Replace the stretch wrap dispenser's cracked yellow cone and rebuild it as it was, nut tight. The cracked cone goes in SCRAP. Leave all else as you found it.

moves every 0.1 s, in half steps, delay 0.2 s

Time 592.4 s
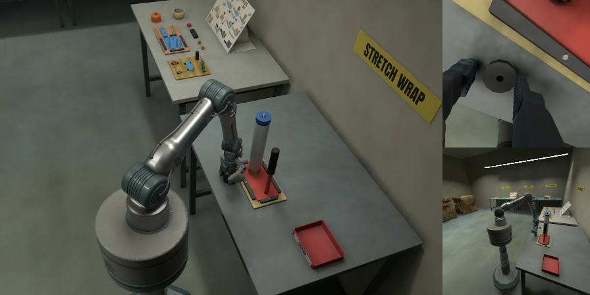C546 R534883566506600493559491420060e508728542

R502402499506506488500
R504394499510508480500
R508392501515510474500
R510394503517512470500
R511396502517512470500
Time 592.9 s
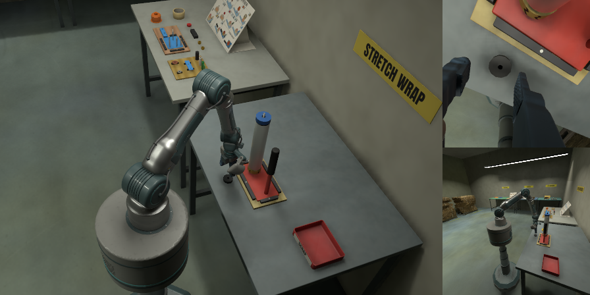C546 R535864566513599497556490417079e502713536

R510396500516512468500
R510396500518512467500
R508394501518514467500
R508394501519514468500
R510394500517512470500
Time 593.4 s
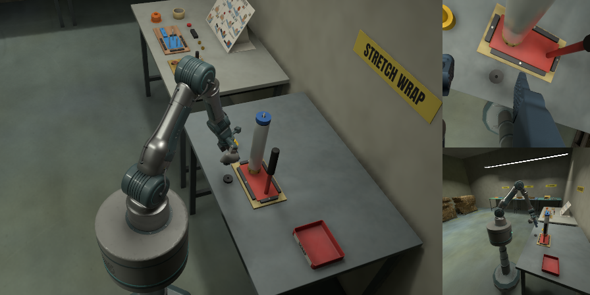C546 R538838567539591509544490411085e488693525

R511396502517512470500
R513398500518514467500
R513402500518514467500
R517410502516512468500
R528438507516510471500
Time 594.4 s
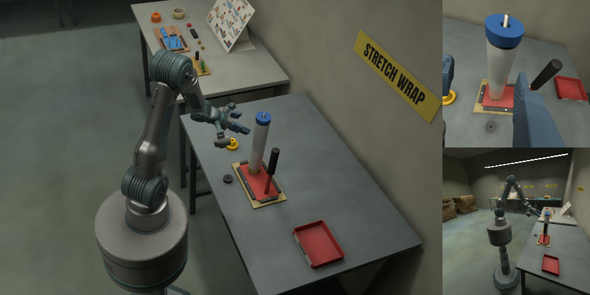C546 R548798571580556518523500403085e473681513

hold
hold
R508504501
R522510503
R544522509
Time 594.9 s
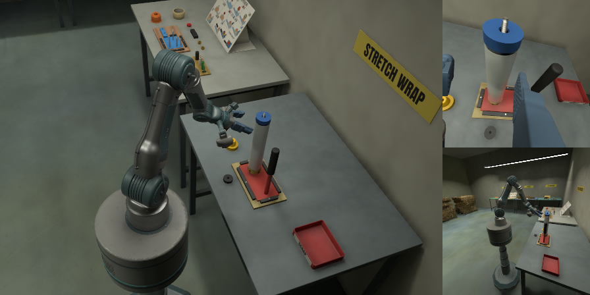C546 R550798571581556518522500402085e474682514

R561528515
R567528520500498500500
R563520518
R547510513
R529504508502500499477
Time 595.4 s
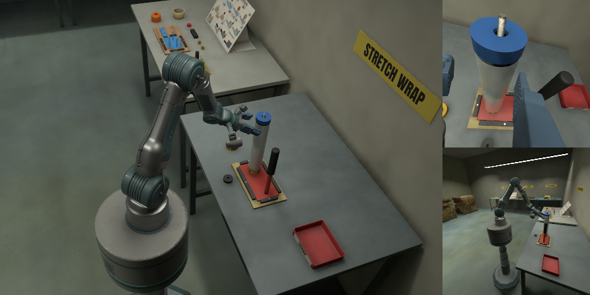C546 R561804575581556518522500402085e481687519

R512500503
R503498500500500500500
hold
hold
hold
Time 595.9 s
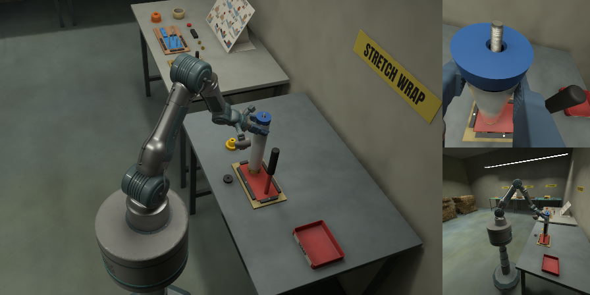C546 R569806578581556518522500403068e486690522

hold
hold
R499484498
R499466498
R498434497
R496410495
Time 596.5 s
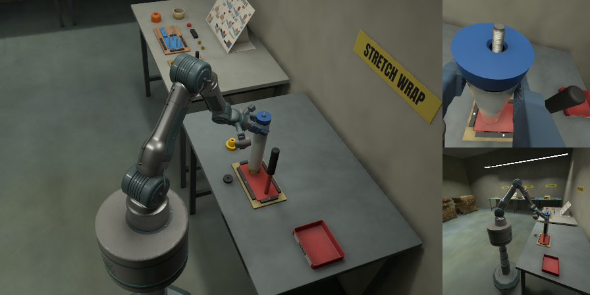C546 R569805578581556518523499403068e486690522

R496388495
R499380496
R500378497
R500378497
R499378498
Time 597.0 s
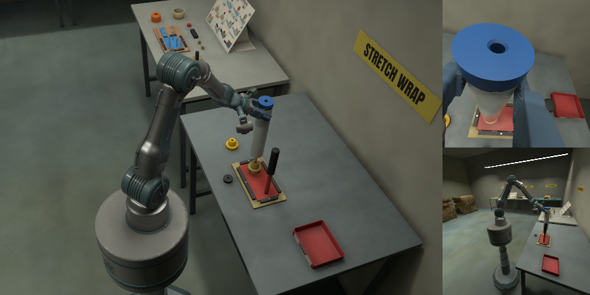C546 R568778578581556518522499403067e475679506

R499376498
R498376497
R498376497
R498376497
R499376498
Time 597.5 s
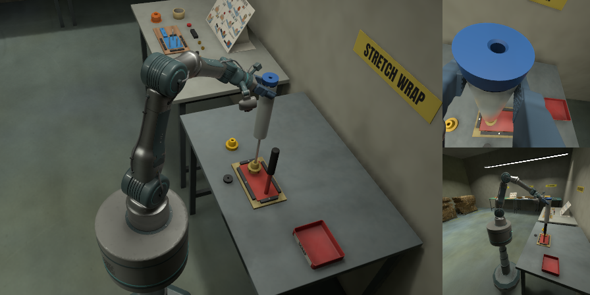C546 R568751578581556518522499403067e468674495

R499378496
R498378497
R492380503
R488392517
R485452546502502499500
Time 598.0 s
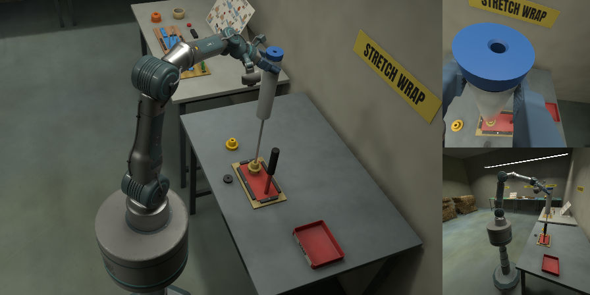C546 R568717578581556518522499403067e462671487

R486518575502504499500
R496568588502504499500
R504584582502504499500
R509592563502504499500
R513596550502504499500
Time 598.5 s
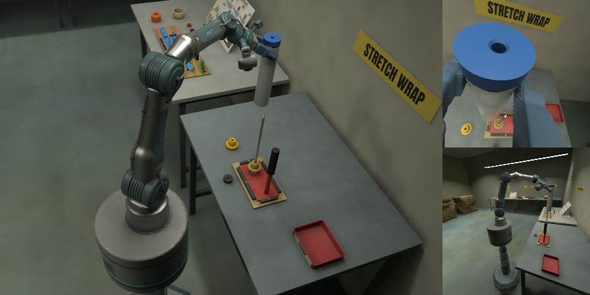C546 R567722596582556515519499402067e468675502

R514602542
R513606538501502502500
R512608533501504502500
R513608530501504502500
R513608528500504500500
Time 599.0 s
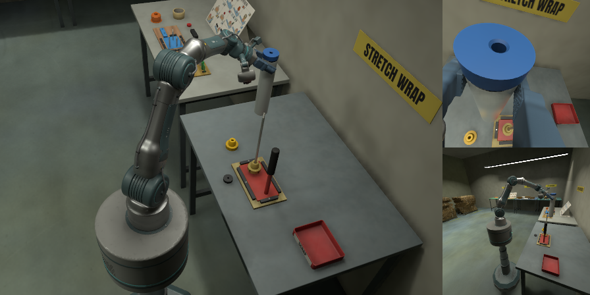C546 R570749608582555513515500401067e475684518

R513608528500504500500
R513608528500504500500
R513608528501504502500
R513608528501504502500
R512610526
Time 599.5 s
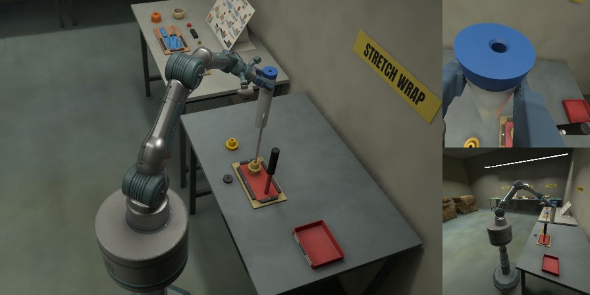C546 R574778616583555509511500401067e482697533

R511610522500502500500
R509610516500502500500
R504604509
R501594504
R499566498
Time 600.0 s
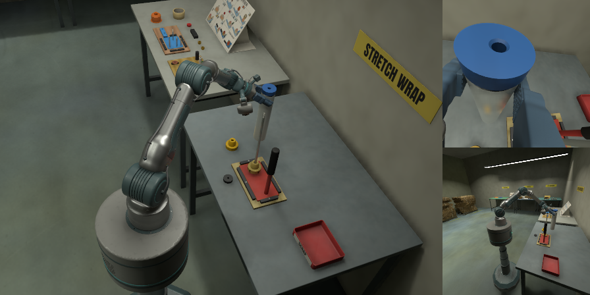C546 R577804622583556507509500400067e487712545

R499540496
R499514496
hold
hold
hold
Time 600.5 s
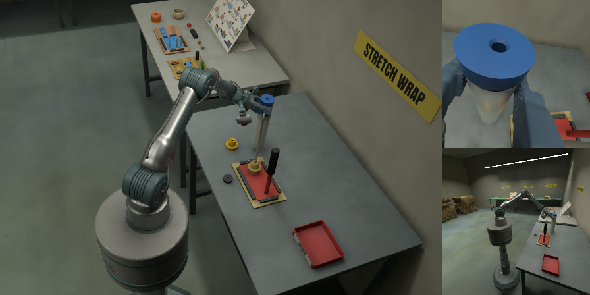C546 R577818623583556507509499400067e490722550

hold
hold
R501494494
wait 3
R499500496
R499504496502500499500
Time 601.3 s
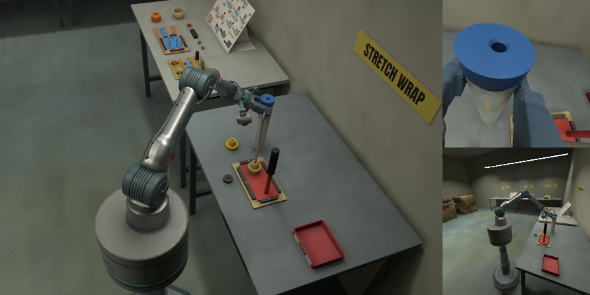C546 R577817622583556507509499400067e490721550

R499508496
R498508497500500497500
R498508497499500498500
R499506496
R499502496
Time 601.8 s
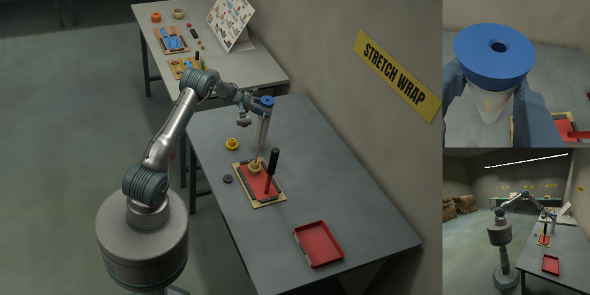C546 R577820622583555507509499400067e490723551

hold
hold
hold
R499496496
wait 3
R499498496500500500515
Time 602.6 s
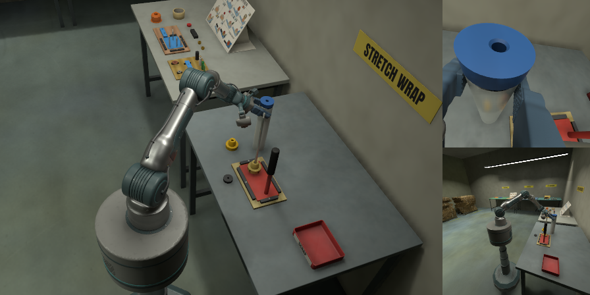C546 R577821622583555507509499400067e490724551

hold
R501500494
hold
R499498496500500500503
hold
R495496494
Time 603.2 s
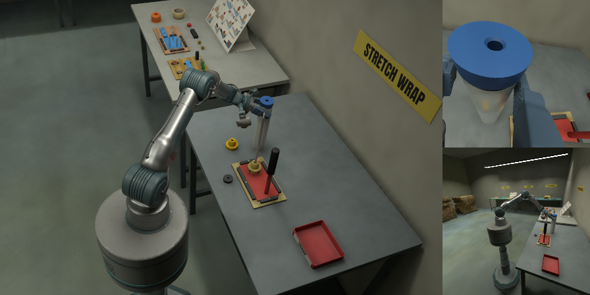C546 R577821622583555507509499400082e490724551

R486496488
R466492485
R435490483
R412492479
R406508461500498500500
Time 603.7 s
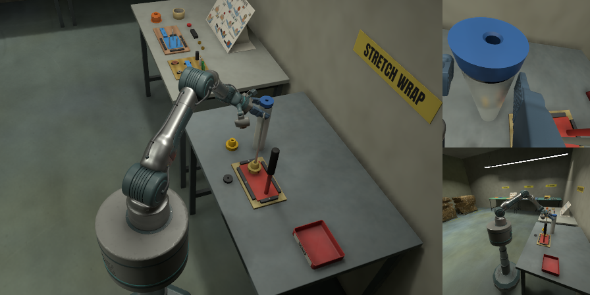C546 R574821621583555507509499400085e489722551

R425528439
R457554419500496500500
R485568409501494502500
R495574404500492503500
R495572404500492503500
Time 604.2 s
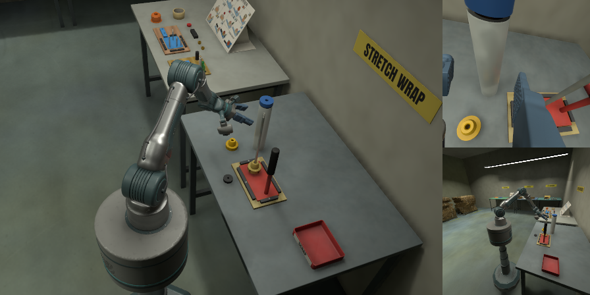C546 R555828608584554510512499401085e482714549

R491572404500492500500
R493572403500492500500
R495574406500492500500
R511572417500494503500
R535566444
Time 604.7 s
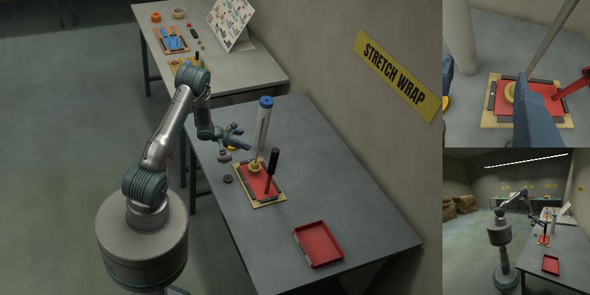C546 R553845586582555516519500402085e487718549

R554552472500498500500
R548534491
R530516500
R513502500
hold
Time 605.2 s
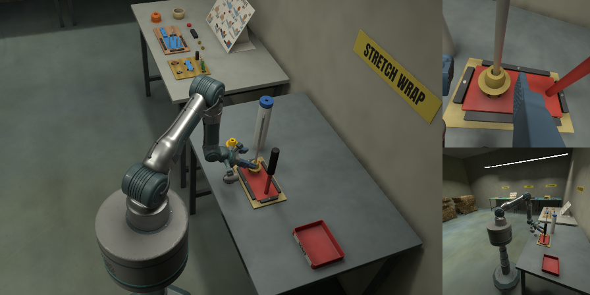C546 R563861575581556519523500403085e501731549

hold
hold
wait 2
R499498498
hold
hold
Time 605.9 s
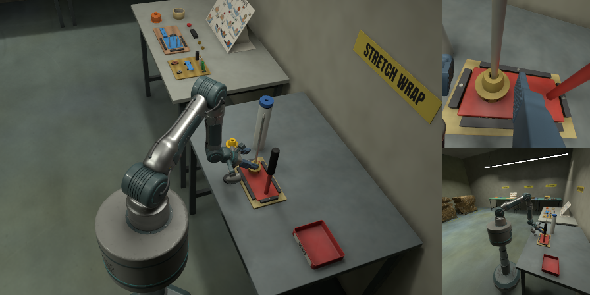C546 R563861575581556519522500403085e501731549

hold
R506508498
R514520499
R525538504
R528550507
R521546504
R510530503500500500474
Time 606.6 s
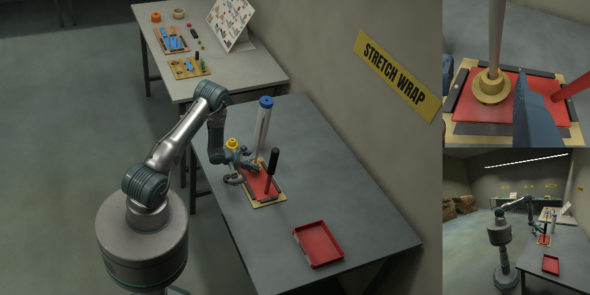C546 R567867576581556518522500403085e504735549

R501512502
R498502501
hold
hold
hold
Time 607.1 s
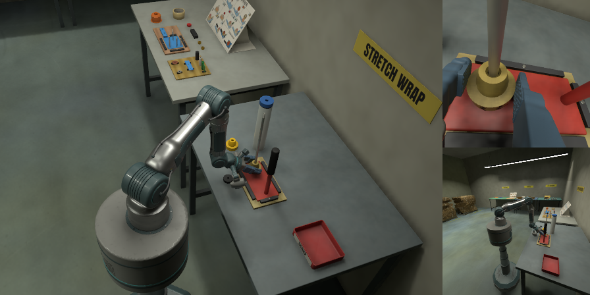C546 R569873577581556518522500403066e506743551

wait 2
R499484498
R499468498
R499440498
R499416496
R499396496
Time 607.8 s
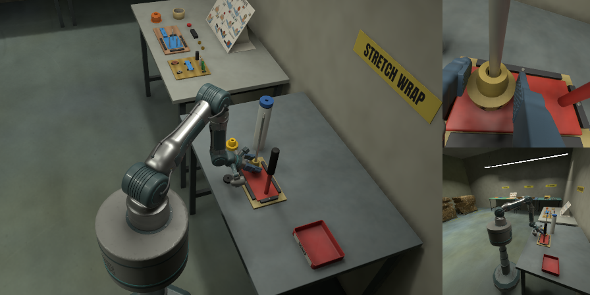C546 R569867578581556518522500403066e505737549

R499386496
R500382497
R500382497
R500382497
R499382498
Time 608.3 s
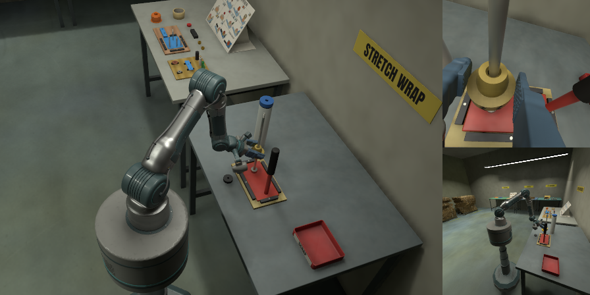C546 R569839578581556519523500403066e498713539

R499382498
R500382497
R499382496
R499382496
R499382498
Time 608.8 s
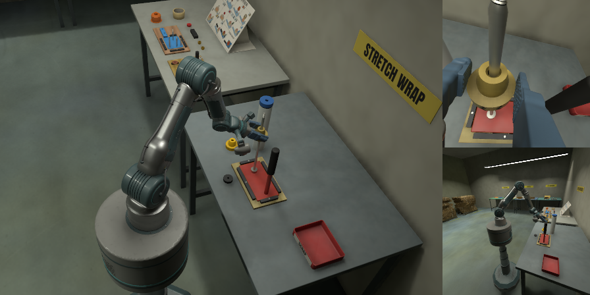C546 R569810578581556518523500403066e488693524

R499382498
R500382497
R502386493501500502500
R512396473501502502500
R527412450501504502500
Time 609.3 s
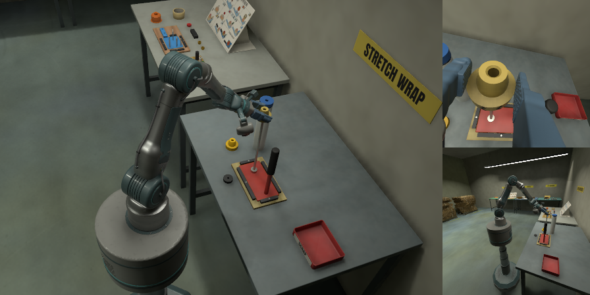C546 R569781578581556518522500403066e477680507

R545448424500508500500
R556482408501510502500
R560512400500512503500
R560524400500512503500
R555538404500514503500
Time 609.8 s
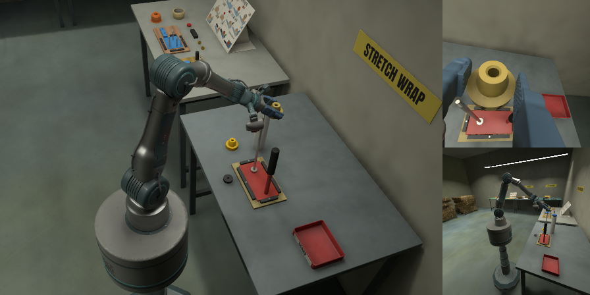C546 R581770560581558514516501401066e475675495

R552548409500514503500
R548560414498512501500
R547566420498512501500
R542576426500512503500
R539582431500512503500
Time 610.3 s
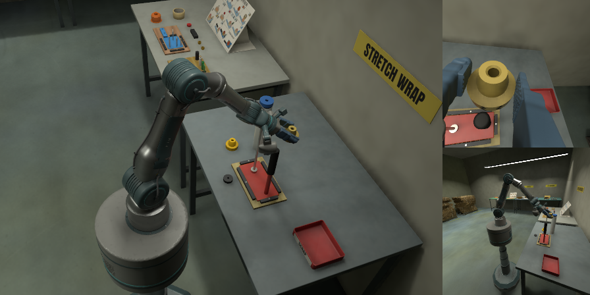C546 R593782539580559506507501400066e483677494

R537586432500510503500
R535586434500510503500
R535586434501510502500
R535584434501510502500
R535584434500512503500
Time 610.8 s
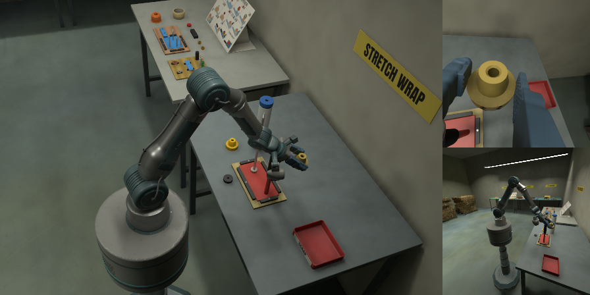C546 R605806520579562498497501400066e504688496

R537584435500512503500
R537586435500512503500
R537586435500510503500
R534584435500510503500
R534584435498510501500
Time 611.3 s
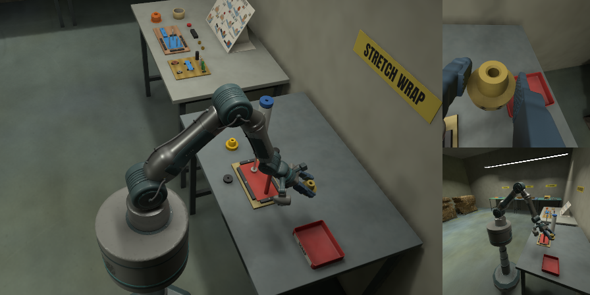C546 R615829503576564490487501401066e522703495

R535584436500510500500
R537584435501510502500
R537584435500510503500
R535582436500510503500
R531578442500510503500
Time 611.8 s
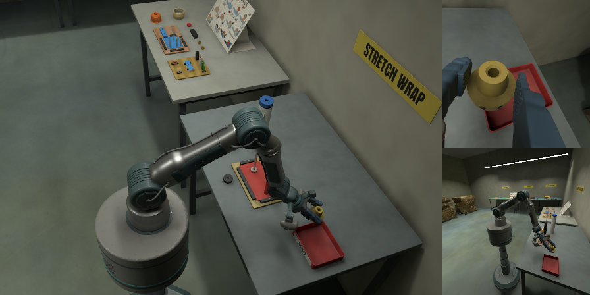C546 R624849489574565485479501402066e535717490

R528568447501508502500
R520548463500506500500
R510528477500504500500
R503510490
hold
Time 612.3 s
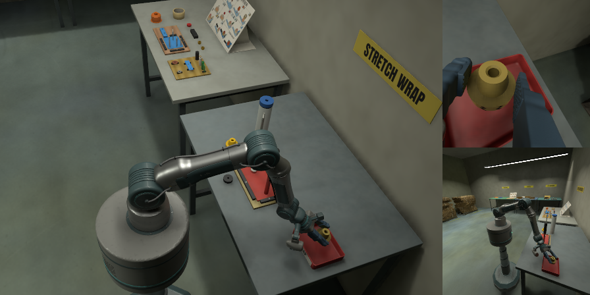C546 R632867476572567479472500404066e545735484

hold
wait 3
R495496504
hold
R494496502
hold
